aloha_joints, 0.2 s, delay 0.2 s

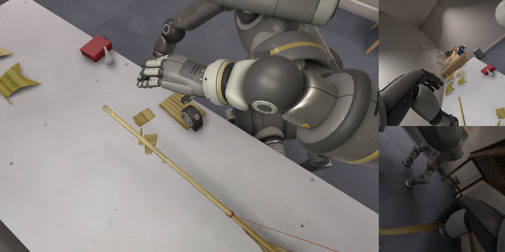R joints 101 18 -116 51 -33 49 38, 574 -46 349, -1 25 -97, -66 72 20, 0, tips 13 34 103, 18 43 105, 3 42 105, -10 38 102, -23 40 92. L joints 103 121 -15 129 141 -42 -11, 572 272 1092, 38 -26 -89, -74 50 -45, 66, tips 12 0 104, 18 -79 105, 4 -78 106, -11 -79 102, -23 -80 90. Torso joints 12. Camera 578 566 1466, -8 -48 -87, -99 14 1
[1.795, 2.114, -0.269, 2.243, 2.468, -0.735, -0.193, 0.82, 0.012, 0.000, 0.104, 0.018, -0.079, 0.105, 0.004, -0.078, 0.106, -0.011, -0.079, 0.102, -0.023, -0.080, 0.090, 1.754, 0.315, -2.018, 0.887, -0.573, 0.851, 0.668, 0.00, 0.013, 0.034, 0.103, 0.018, 0.043, 0.105, 0.003, 0.042, 0.105, -0.010, 0.038, 0.102, -0.023, 0.040, 0.092, 0.012]

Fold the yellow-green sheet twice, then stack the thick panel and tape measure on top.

[1.796, 2.114, -0.270, 2.243, 2.468, -0.735, -0.193, 0.82, 0.012, 0.000, 0.104, 0.018, -0.079, 0.105, 0.004, -0.078, 0.106, -0.011, -0.079, 0.102, -0.023, -0.080, 0.090, 1.780, 0.386, -2.045, 1.070, -0.583, 0.618, 0.804, 0.00, 0.015, 0.064, 0.086, 0.015, 0.017, 0.087, 0.005, 0.026, 0.095, -0.010, 0.038, 0.102, -0.023, 0.040, 0.092, 0.012]
